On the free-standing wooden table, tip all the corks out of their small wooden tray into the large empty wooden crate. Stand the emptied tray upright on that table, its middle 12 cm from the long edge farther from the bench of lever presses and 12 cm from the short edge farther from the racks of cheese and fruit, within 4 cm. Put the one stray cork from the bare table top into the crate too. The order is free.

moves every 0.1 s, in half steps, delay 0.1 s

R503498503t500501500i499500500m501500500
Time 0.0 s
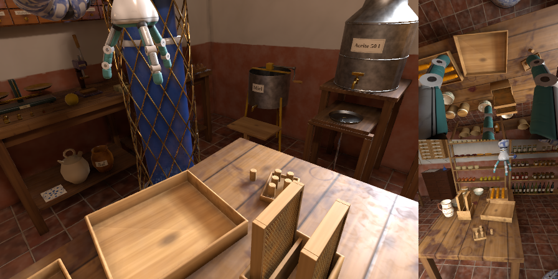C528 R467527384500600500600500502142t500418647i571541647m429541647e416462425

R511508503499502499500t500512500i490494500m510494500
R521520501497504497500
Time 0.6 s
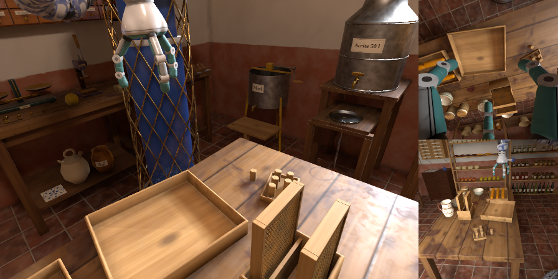C528 R473534383503600499600497499115t500433646i556533646m444533646e419465425

R571570498493512487500t500506500i489494500m511494500
R583586497491514486500t500507500i490494500m510494500
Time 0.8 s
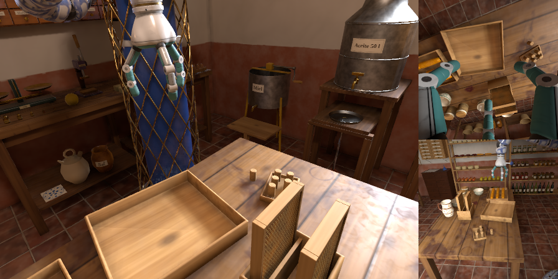C528 R477539383505600497600495496104t500437647i550529647m450529647e421468425

R593598495491516483500t500508500i490494500m510494500
R596602498491516483500t500509500i490494500m510494500
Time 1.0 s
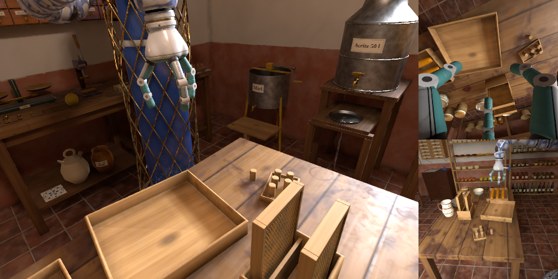C528 R485546382509599495599491492091t500441646i544526647m456526647e425473426

R596602495491516483500t500509500i490494500m510494500
R598600496490516485500t500509500i490494500m510494500
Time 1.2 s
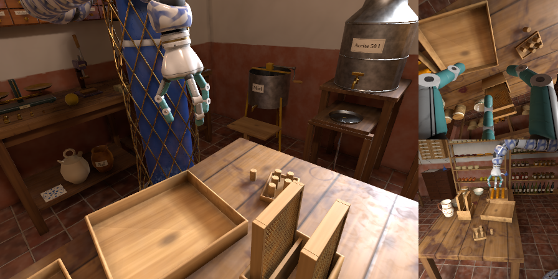C528 R493556381513599492598486488078t500447646i538522647m462522647e430477426

R595604496490518485500t500511500i496497500m504497500
R595602505490518485500t500512500i496498500m504497500
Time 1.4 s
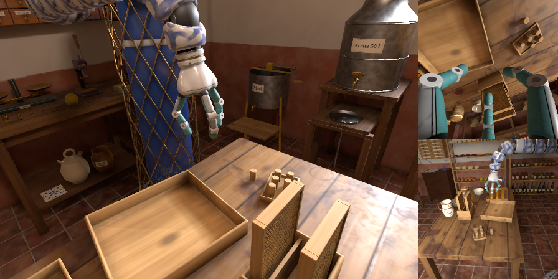C528 R502565380517598490597482483066t500453647i532519647m468519647e436482427

R590604519491520483500t500512500
R586602535493522485500t500505499i490494498m510495498
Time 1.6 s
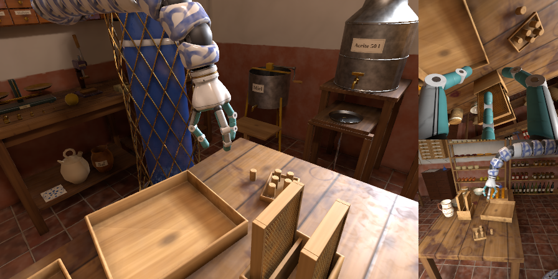C528 R508572380519597487595478479060t500458647i532518647m468518647e442486427

R576600553495524485500t500499500i499499500m501500500
R568594571498524487500t500501500
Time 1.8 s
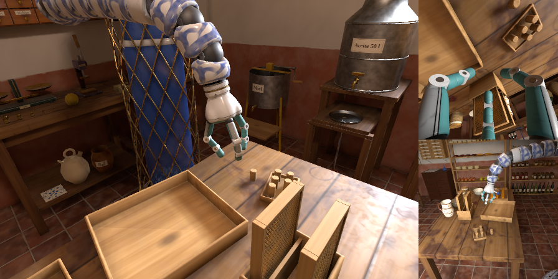C528 R516580382523596484593474474052t500464646i529517646m471516646e448491430

R557584588500526489500
R543574594503524491500t500503500
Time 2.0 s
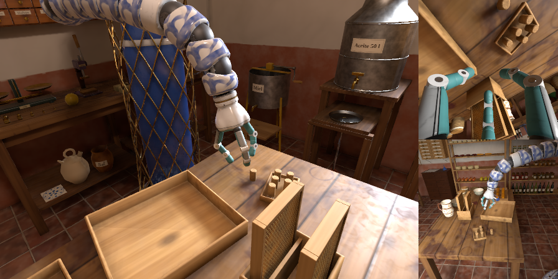C528 R523591389525595481589469466052t500464646i528516646m471517646e453494433

R529552580503520494500
R517538560501514496500
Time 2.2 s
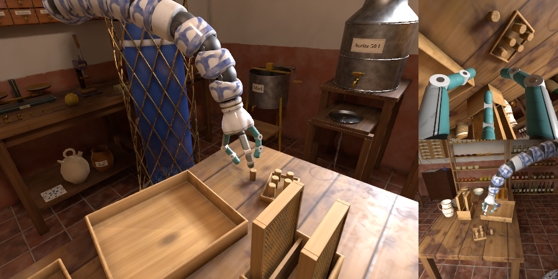C528 R527597397527594480585467460052t500465646i529517647m471517647e458496438

R514524549503510497500
R511522544503508497500
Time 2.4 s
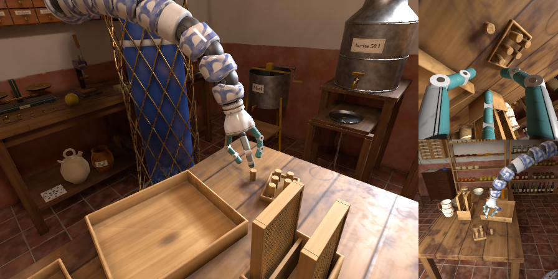C528 R529600402527594479583467456052t500466646i529517647m471517647e460497442

R511522544503508497500e475560518
R511526549503510497500e491546521
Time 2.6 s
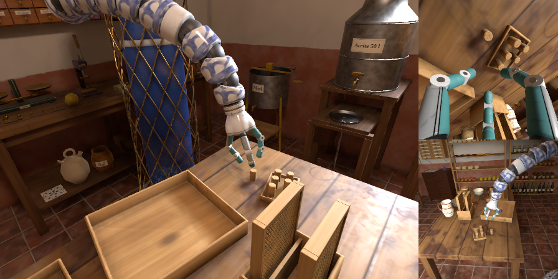C528 R530602406527594480582466454052t500466646i529517647m471517647e462497444

R514530558503514497500e508528532
R517532566504516496500e538498542
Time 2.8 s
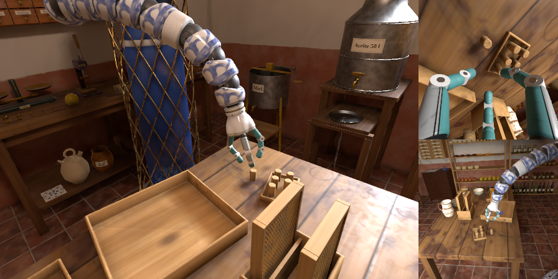C528 R530604408527594480581467452052t500466646i529517647m471517647e461501446

R516530562503514497500e549484544
R511528555503512497500e545488540
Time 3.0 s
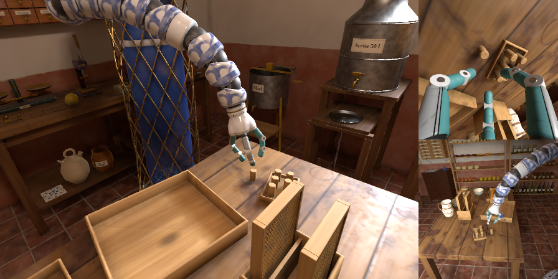C528 R532607414527594480578466448052t500466646i529517647m471517647e463502450

R511516535
hold
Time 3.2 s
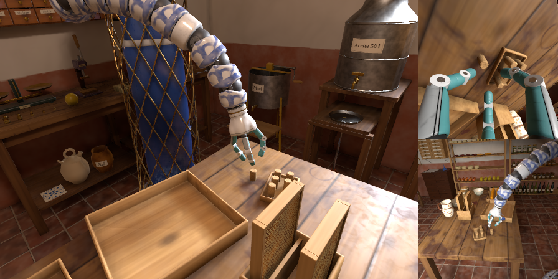C528 R534610420527594479576466444052t500466646i529517647m471517647e467500453

hold
R502498504500500500500
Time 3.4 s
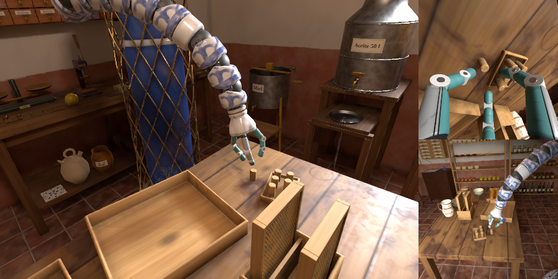C528 R534611421527594479575466443052t500466646i529517647m471517647e469500455

hold
hold
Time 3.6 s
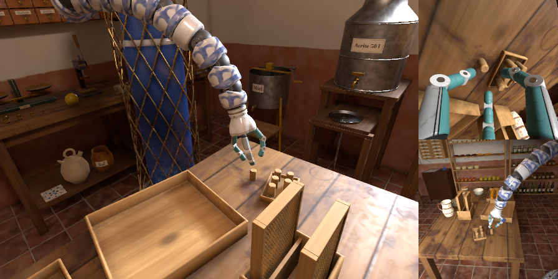C528 R534611421527594479575466443052t500466646i529517647m471517647e469500455

hold
hold
R500498503
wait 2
R501512501
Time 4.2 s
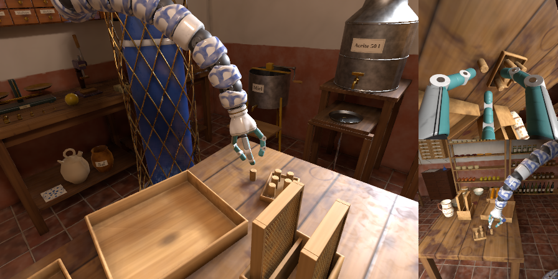C528 R534611421527594479575466443052t500466646i529517647m471517647e469500455

R501526499
R503544497
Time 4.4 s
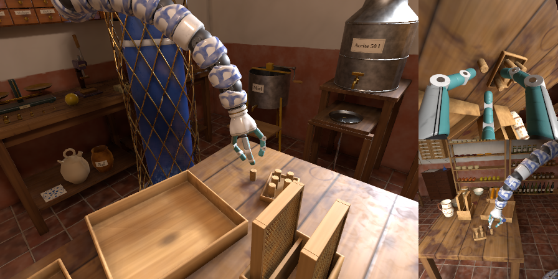C528 R534611421527594479575466443052t500466646i529517647m471517647e469500455

R504552496
R504554498
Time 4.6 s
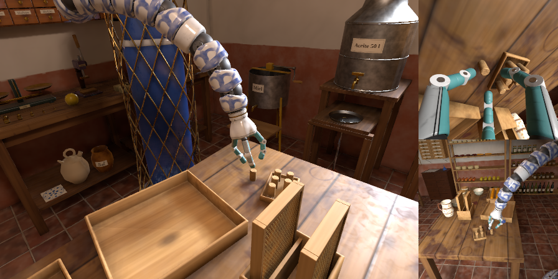C528 R534615421527594480575466443052t500466646i529517647m471517647e471503454

R500548500
R499542501
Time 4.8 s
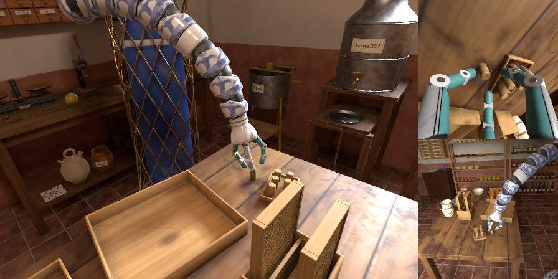C528 R535620420527594480575466443052t500466646i529517647m471517647e473506454

R499534501
R499522501
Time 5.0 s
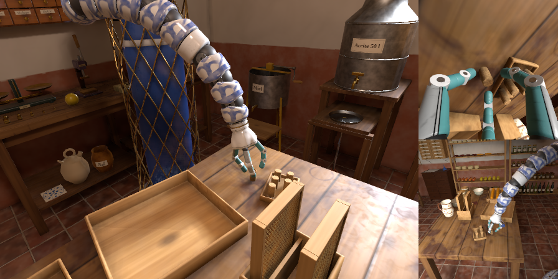C528 R535624420527594480575466443052t500466646i529517647m471517647e474509453

hold
R500500500
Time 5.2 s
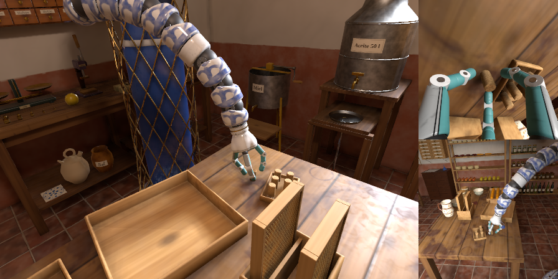C528 R535626420527594480575466443052t500466646i529517647m471517647e475511453

Rt500505500i495497500m505497500
Rt500511500i490494500m510494500
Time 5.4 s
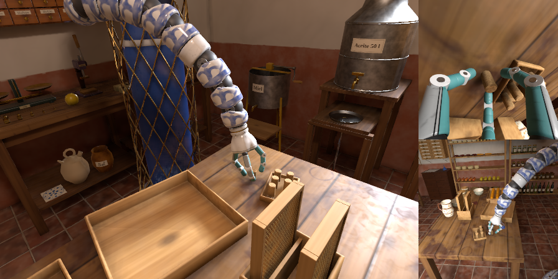C528 R535627420527594479575466443052t500466646i529517647m471517647e475511453

Rt500511500i489494500m510494500
Rt500511500i489494500m511494500
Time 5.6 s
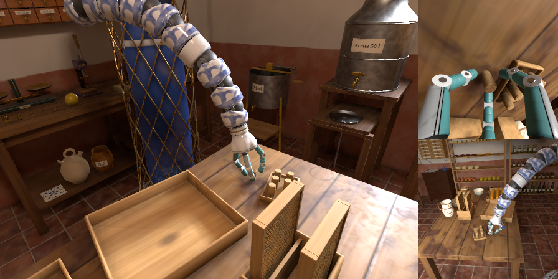C528 R535627420527594479575466443043t500471646i526514647m474515647e475511453

Rt500501500i498499499m502499499
Rt500506498i491495496m509495496
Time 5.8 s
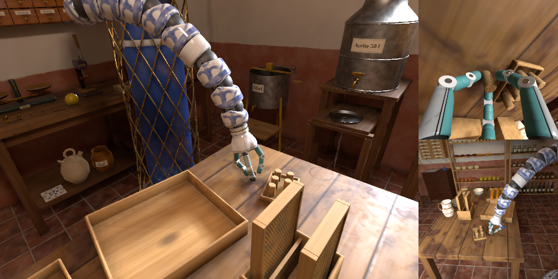C528 R535626420527594479575466443028t500478646i519511647m481511647e475511453

Rt500504500i496498500m504498500
Rt500504501i498499501m502499501
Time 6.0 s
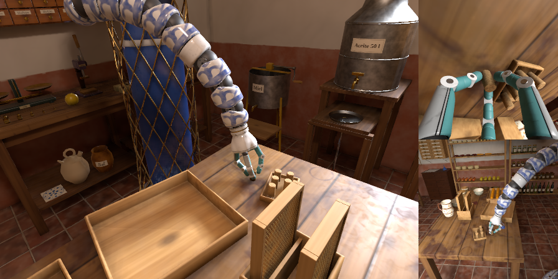C528 R535626420527594479575466443024t500479646i517509646m483510646e475511453

Rt500502499i498499499m502499499
Rt500507496i489493493m511493493
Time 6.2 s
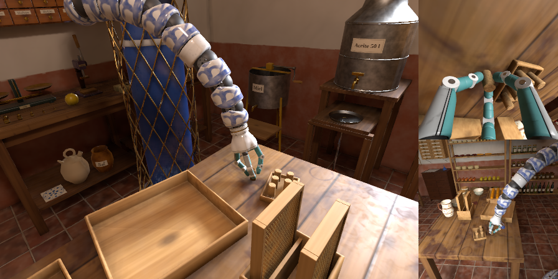C528 R535626420527594479575466443021t500481647i516509647m484509647e475511453

Rt500513492i482489487m518489488
Ri482490489
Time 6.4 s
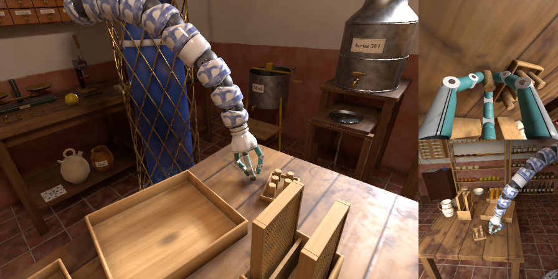C528 R535626420527594479575466443019t500482646i515508646m485509645e475511453

R499496501i483491490m516491490
R496482504i484492491
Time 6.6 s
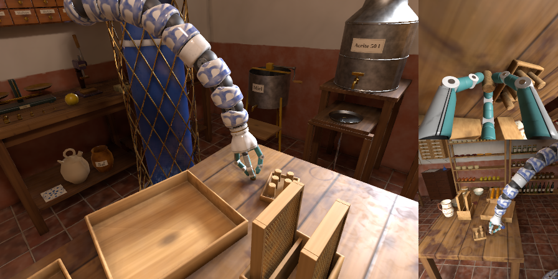C528 R535626420527594479575466443017t500482645i514507644m486508645e475511453

R493464507m516492491
R488438510
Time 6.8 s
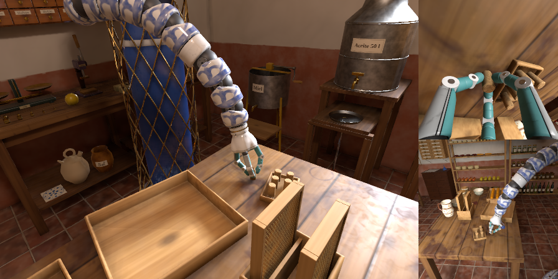C528 R535626420527594479575466443017t500482645i514508644m486508644e475510453

R483424515
R482430516e481440523
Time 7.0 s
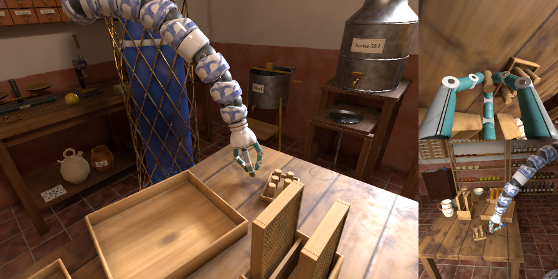C528 R534621421527594479575466444017t500482645i514508644m486508644e473506454

R485444513e505440527
R489466509e518454522
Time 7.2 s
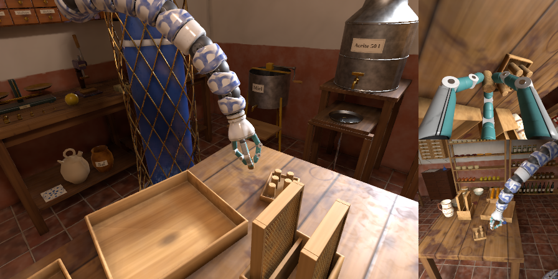C528 R533614422528594479575465444017t500482645i514508644m486508644e471501456

hold
R500494503
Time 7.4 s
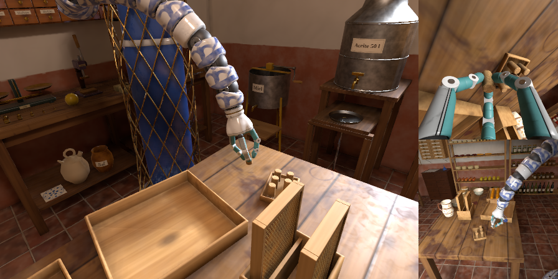C528 R531611423527594479575465444017t500482645i514508644m486508644e472496459

hold
R499498501
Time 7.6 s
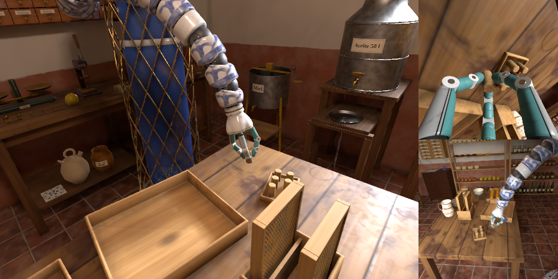C528 R531610423528594479575466443017t500482645i514508644m486508644e473495459

hold
R494498494500502500500
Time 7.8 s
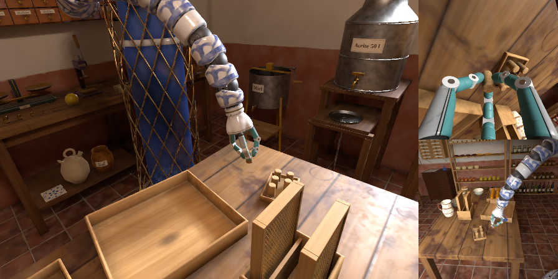C528 R531610423527594479575466443017t500482645i514508644m486508644e473495459

R487498482500504500500
R472498460501508501500
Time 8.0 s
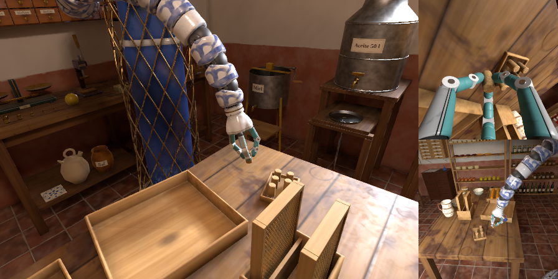C528 R531610422527594479575466443017t500482645i514508644m486508644e473495459

R455496435501512501500
R441496414501516501500
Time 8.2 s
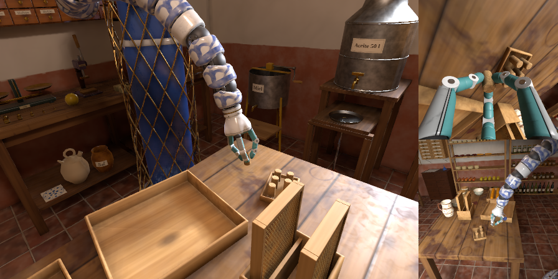C528 R528610418526594479573466441017t500482645i514508644m486508644e472495457

R433496400501520501500
R428496393501520501500e452504423
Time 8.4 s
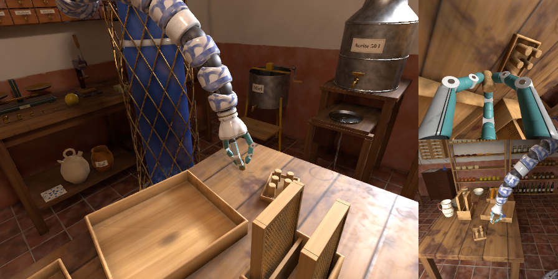C528 R525610413525594479571467438017t500482645i514508644m486508644e469494453

R428496393500520503500e446508423
R427496391499520501500e437516424
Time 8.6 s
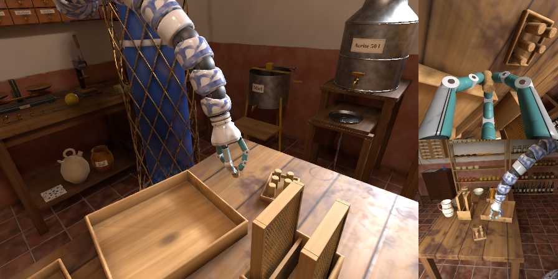C528 R517610401523595477567468433017t500482645i514508644m486508644e465494446

R427496391499522501500e437516427
R427496391500522500500e430526425
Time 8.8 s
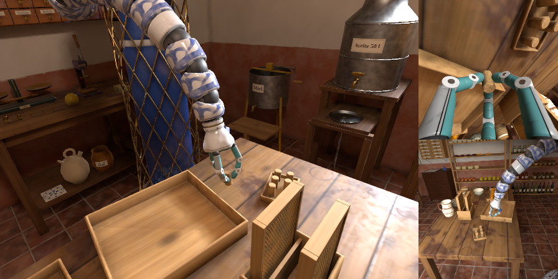C528 R510610392521595476563468429017t500482645i514508644m486508644e460495440

R432500397500520500500e440530429
R438514411501516501500
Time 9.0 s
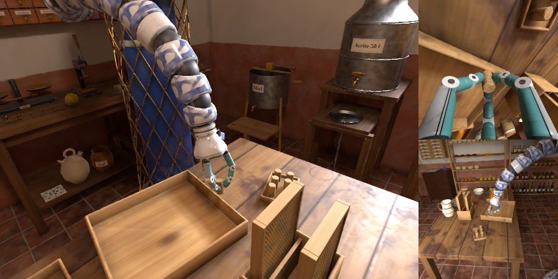C528 R504609382520595475558468425017t500482645i514508644m486508644e454497433

R453530430499512501500
R468542450
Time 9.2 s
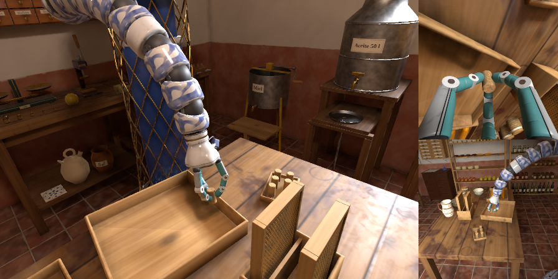C528 R499611374518595475555469422017t500482645i514508644m486508644e449500428

R477558469
R483560481500500500500
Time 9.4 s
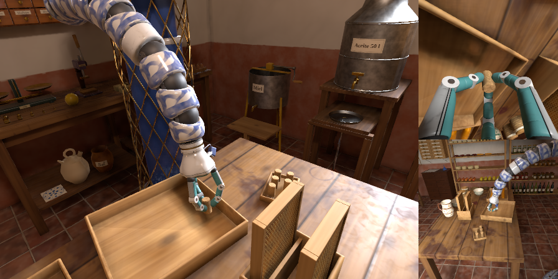C528 R496615370517595474553469421017t500482645i514508644m486508644e447503424

R485554483
R491540489t500507497i490496495m509495495
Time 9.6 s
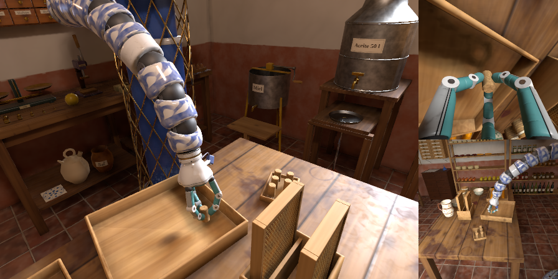C528 R494619369517595474553469421017t500482645i514508644m486508644e446509422

R498522496t500501500i499500500m501499500
Rt500498500i502501500m498501500
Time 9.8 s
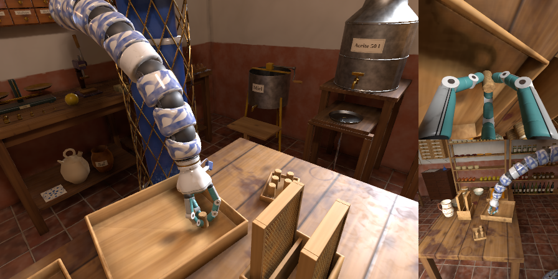C528 R493624367517595475553469421018t500482645i514508645m486508645e445514422

Rt500496500i503502500m497502500
Rt500491500i508505500m492505500
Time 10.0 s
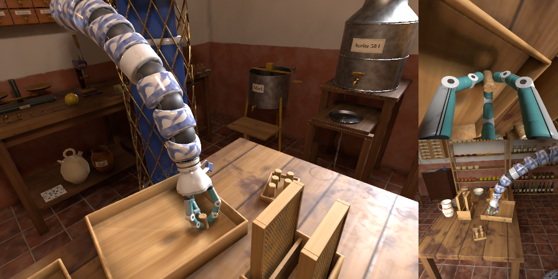C528 R493625367517595474553469421021t500481645i516509645m484509645e445515421

Rt500490501i510506501m491505501
Rt500493501
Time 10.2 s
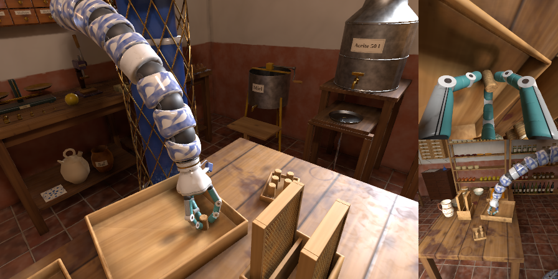C528 R493625367517595474553469421031t500475646i520511645m480511645e445515421

Rm496502501
Ri502501501m498501501
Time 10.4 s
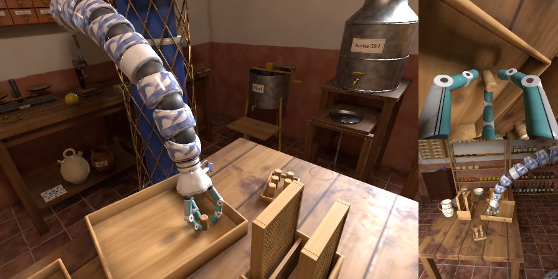C528 R493625367517595474553469421041t500471646i525514646m476514646e445515421

hold
hold
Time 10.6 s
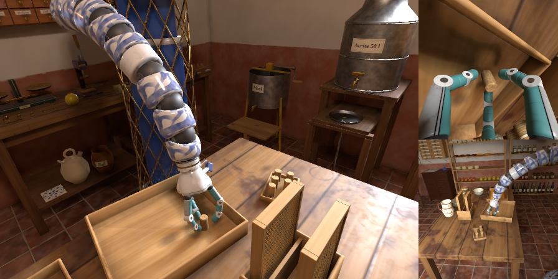C528 R493625367517595474553469421043t500471646i526515646m475514646e445515421

hold
R501482501t500489500i509505500m490506500
R501464501t500477500i519511500m480512500
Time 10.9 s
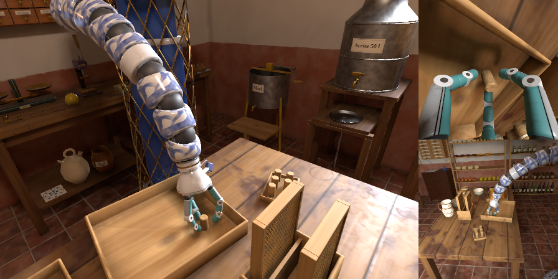C528 R493624367517595474553469421044t500470646i526515647m474515647e445515421

R503436503t500467500i528516500m471517500
R509420505t500464500i533519500m467519500
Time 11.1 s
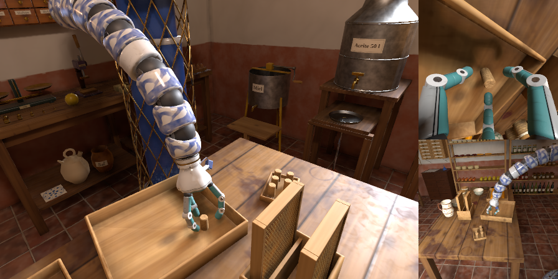C528 R493621367517595474553469421072t500455647i538522647m462522647e445512422

R530420523499494499500t500476500i525514499m475514499
R552432536497490497500t500487500
